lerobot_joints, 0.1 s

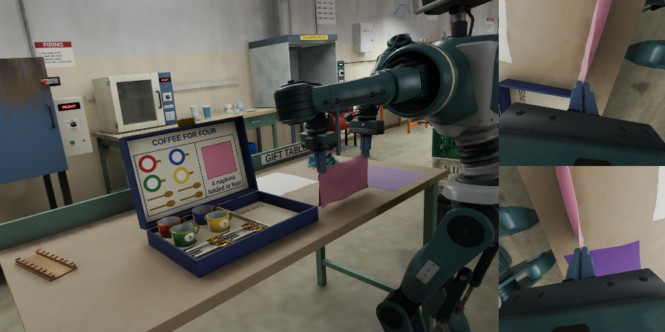R joints 111 12 -119 119 -84 54 12, 322 3 141, 1 10 -100, 100 -4 1, 2. L joints 83 69 -93 131 -96 80 -30, 334 234 140, 0 -10 -100, -100 4 0, 2. Torso joints 421. Base. Camera -376 1125 449, 75 -62 -24, -66 -75 -10
{"right_j1.pos": 111.1, "right_j2.pos": 12.2, "right_j3.pos": -118.9, "right_j4.pos": 118.7, "right_j5.pos": -83.8, "right_j6.pos": 54.3, "right_j7.pos": 12.5, "right_grip.pos": 2, "left_j1.pos": 82.8, "left_j2.pos": 68.6, "left_j3.pos": -92.7, "left_j4.pos": 131.0, "left_j5.pos": -95.6, "left_j6.pos": 79.8, "left_j7.pos": -29.8, "left_grip.pos": 2, "t1.pos": 420.6, "forward.pos": 0.0, "left.pos": 0.0, "turn_left.pos": 0.0}

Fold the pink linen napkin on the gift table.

{"right_j1.pos": 111.1, "right_j2.pos": 12.2, "right_j3.pos": -118.9, "right_j4.pos": 118.7, "right_j5.pos": -83.8, "right_j6.pos": 54.3, "right_j7.pos": 12.5, "right_grip.pos": 0, "left_j1.pos": 82.8, "left_j2.pos": 68.6, "left_j3.pos": -92.7, "left_j4.pos": 130.9, "left_j5.pos": -95.7, "left_j6.pos": 79.8, "left_j7.pos": -29.8, "left_grip.pos": 1, "t1.pos": 420.5, "forward.pos": 0.0, "left.pos": 0.1, "turn_left.pos": 0.0}
